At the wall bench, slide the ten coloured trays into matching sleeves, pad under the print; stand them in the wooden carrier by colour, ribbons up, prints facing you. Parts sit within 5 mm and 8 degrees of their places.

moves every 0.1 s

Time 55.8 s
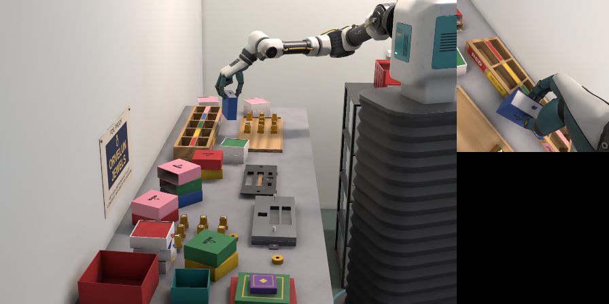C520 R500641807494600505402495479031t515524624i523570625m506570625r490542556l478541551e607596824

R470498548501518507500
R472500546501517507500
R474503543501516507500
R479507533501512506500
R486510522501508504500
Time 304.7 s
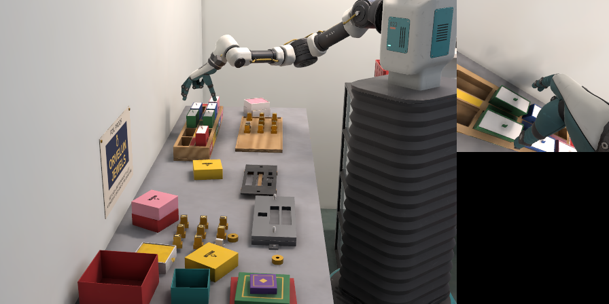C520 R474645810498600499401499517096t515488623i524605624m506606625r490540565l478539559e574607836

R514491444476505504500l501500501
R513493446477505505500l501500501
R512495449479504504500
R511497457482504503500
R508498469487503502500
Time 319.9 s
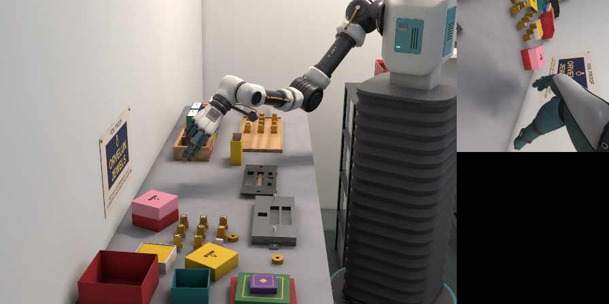C520 R473652686442581512480499402096t515488623i524605624m506607625r490540565l479540559e566627751

hold
hold
hold
R502498502
hold
R502498502
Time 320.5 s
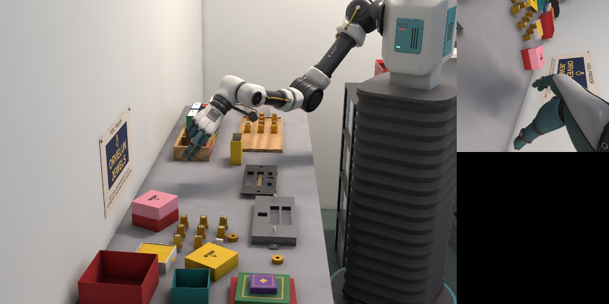C520 R473653686442581511480499402096t515488623i524605624m506607625r490540565l479540559e566627752

hold
R501498501
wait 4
B501500500
B504502500
B508505500
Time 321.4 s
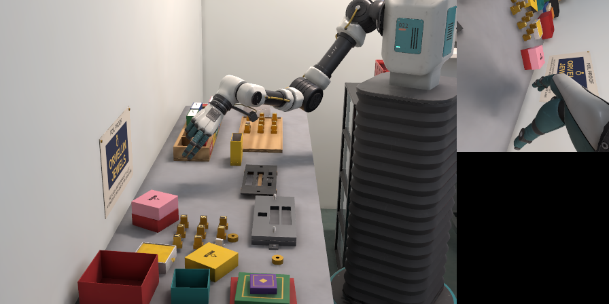C520 R473652686442581511479499402096t515488623i524605624m506607625r490540565l479540559e566627751

B514508500
B520511500
B525514499
B529517499
B533519499
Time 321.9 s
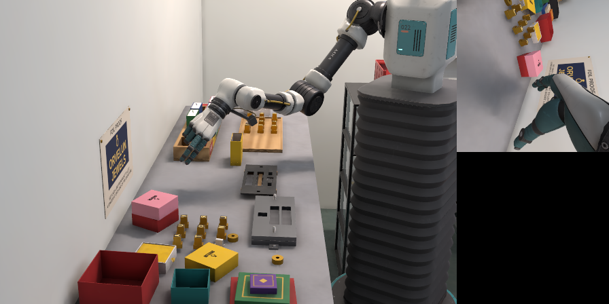C520 R472652674442581512479499402096t515488623i524605624m506607625r490540565l479540559e565627739

B537521500
B540523499
B543525499
B546526499
B549528500
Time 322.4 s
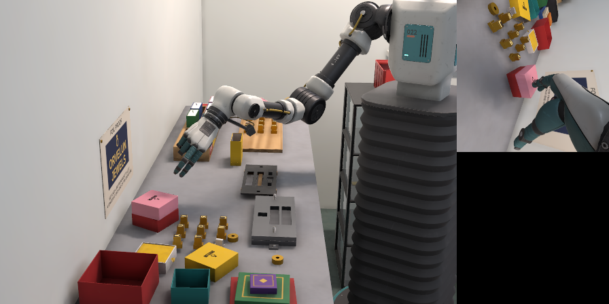C520 R469652649442581512479499402096t515488623i524605624m506607625r490540565l479540559e562627714

B549528499
B550529499
B551529499
B551529499
B549528499
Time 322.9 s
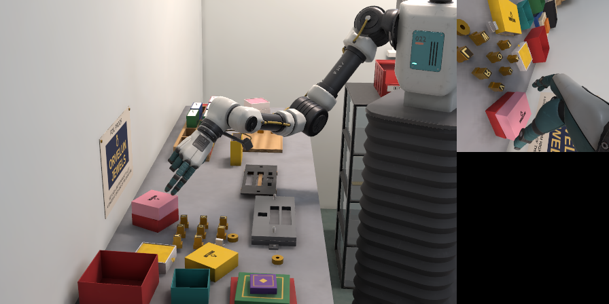C520 R466653619442581512479499402096t515488623i524605624m506607625r490540565l479540559e559627683

B548527499
B546526499
B544525499
B541524499
B538521500
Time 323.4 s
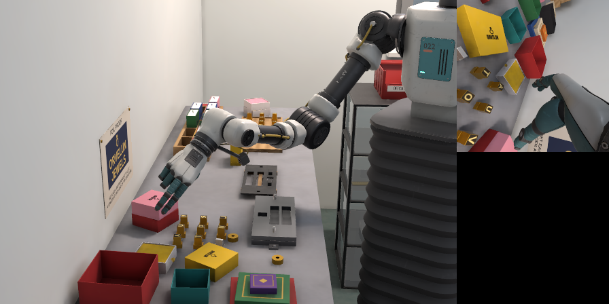C520 R463653592442581512478499402096t515488623i524605624m506607625r490540565l479540559e556627656

B534519500
B530517499
B525515499
B521512500
B515509500
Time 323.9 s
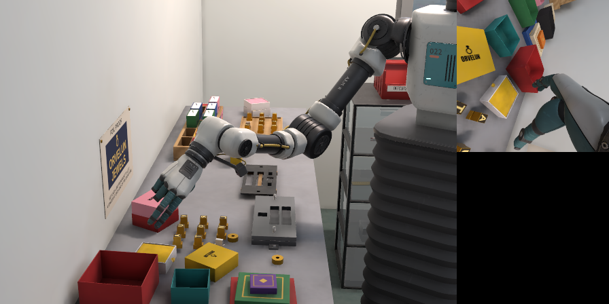C520 R461653574442581512478499402096t515488623i524605624m506607625r490540565l479540559e555627639

B510506500
B505503500
hold
hold
hold
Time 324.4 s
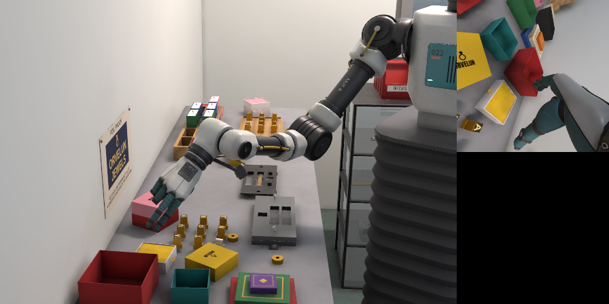C520 R461653572442581512478499402096t515488623i524605624m506607625r490540565l479540559e554627636

hold
hold
hold
hold
hold
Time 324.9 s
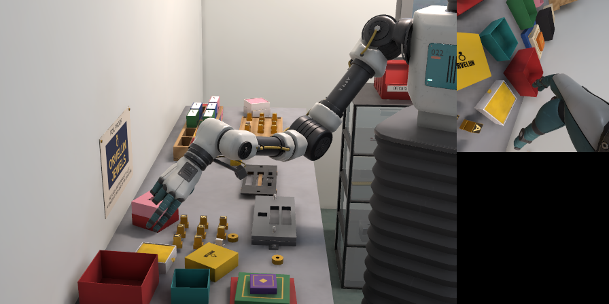C520 R461653571442581512478499402096t515488623i524605624m506607625r490540565l479540559e554627635

R502504499
R502511496
R502519493
R502522491501499500500
R502520493
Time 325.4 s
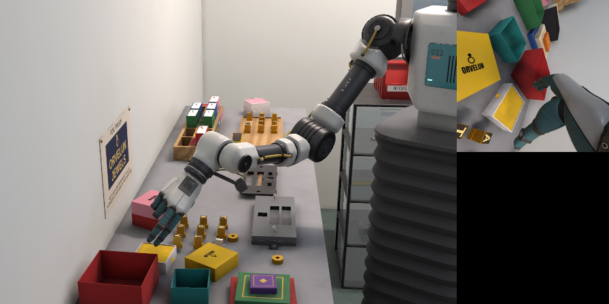C520 R461661568442581513479500402096t515488623i524605624m506607625r490540565l479540559e556628633

R502515496
R502508499
hold
hold
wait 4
R502506500500500499500
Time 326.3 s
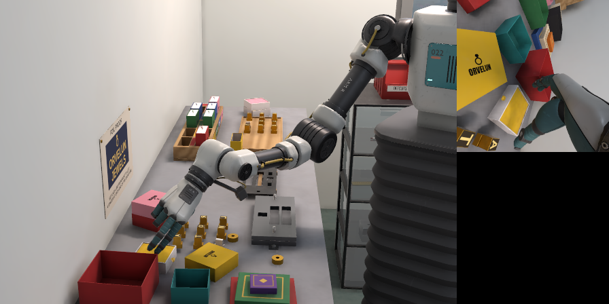C520 R461665568442581513479500402096t515488623i524605624m506607625r490540565l479540559e557628631

R502515499
R502521499
R501520500
R501517500
R502514500
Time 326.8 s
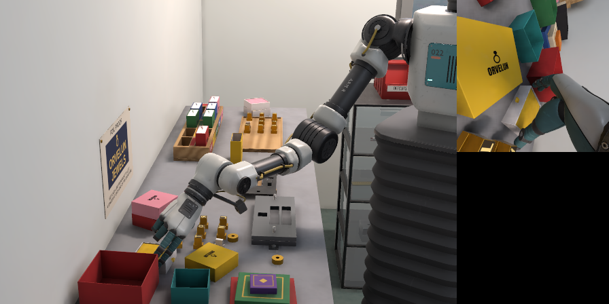C520 R461675567443581513479501402096t515488623i524605624m506607625r490540565l479540559e557627629

R502507500
hold
hold
Rt501508501i500492501m500494500
Ri500491501m500487500
Rt500507501i500492501m500487500
